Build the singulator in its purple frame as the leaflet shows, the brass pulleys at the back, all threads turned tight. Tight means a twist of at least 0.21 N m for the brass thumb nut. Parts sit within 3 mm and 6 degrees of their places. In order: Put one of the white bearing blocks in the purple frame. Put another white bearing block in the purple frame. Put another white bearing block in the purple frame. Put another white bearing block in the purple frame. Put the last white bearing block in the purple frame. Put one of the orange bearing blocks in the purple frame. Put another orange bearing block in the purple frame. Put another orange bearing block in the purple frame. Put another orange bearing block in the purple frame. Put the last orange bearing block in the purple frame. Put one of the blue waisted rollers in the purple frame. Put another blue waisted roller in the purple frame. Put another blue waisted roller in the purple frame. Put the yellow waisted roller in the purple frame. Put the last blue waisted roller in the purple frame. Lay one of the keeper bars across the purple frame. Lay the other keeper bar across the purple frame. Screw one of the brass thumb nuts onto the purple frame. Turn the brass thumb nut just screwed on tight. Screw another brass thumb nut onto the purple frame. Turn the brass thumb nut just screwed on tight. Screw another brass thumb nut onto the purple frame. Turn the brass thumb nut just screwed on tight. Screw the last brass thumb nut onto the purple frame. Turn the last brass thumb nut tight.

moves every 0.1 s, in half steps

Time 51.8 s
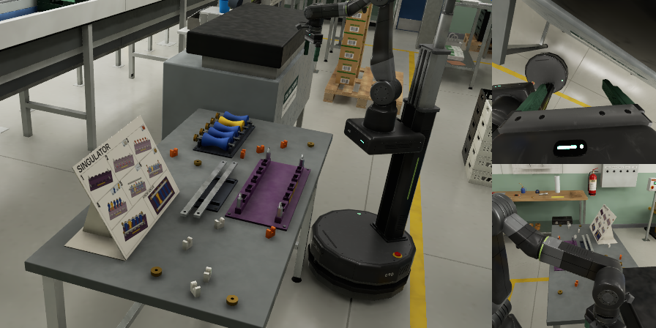C526 R600663906500600500469500595110e660570844

R502498498
B500503498
B501512493
B503524486
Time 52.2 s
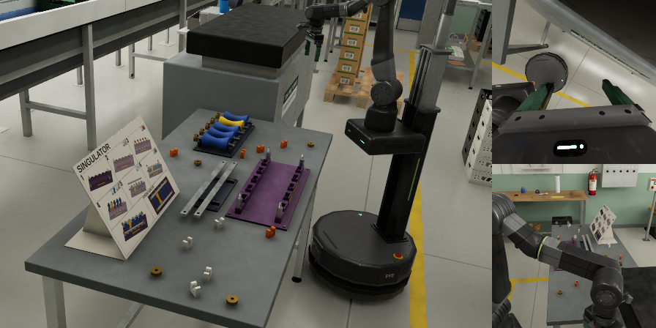C526 R602664904500600500471500596110e661570842

R500498492 B505535480
B506544475
B507552470
B508558466
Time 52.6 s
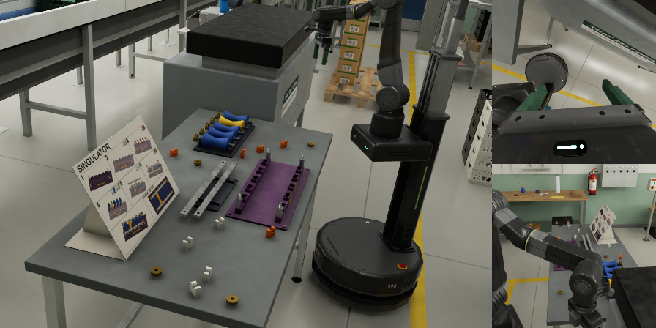C526 R611663891500600500479500598110e665570826

B508562464
B509563463
B509562464
B508559465
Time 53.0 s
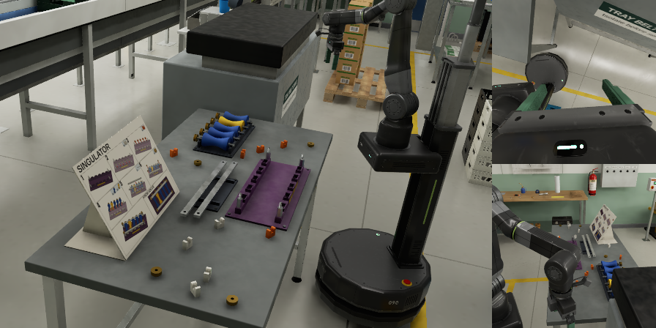C526 R622663872500600500490500599110e668570802

B507553468
B506546473
B505537479
B504527485
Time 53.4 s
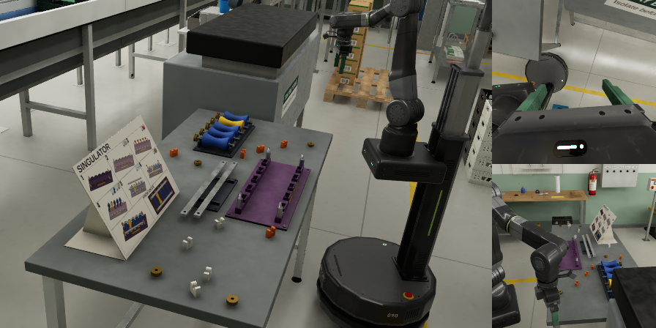C526 R629663858500600500498500600110e669570784

B502515491
B501506496
B501505498
B503511497
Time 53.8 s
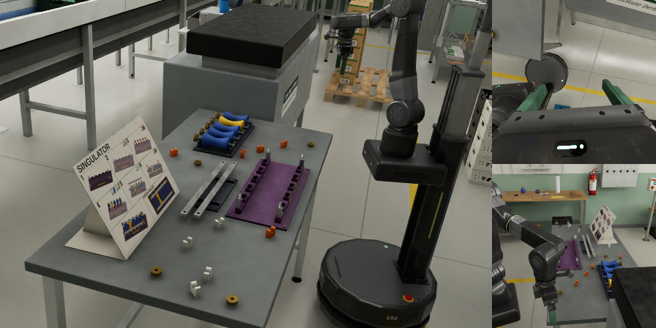C526 R629664857500600500499500600110e669570780

B506519495
B509525493
B512531491
B514538489
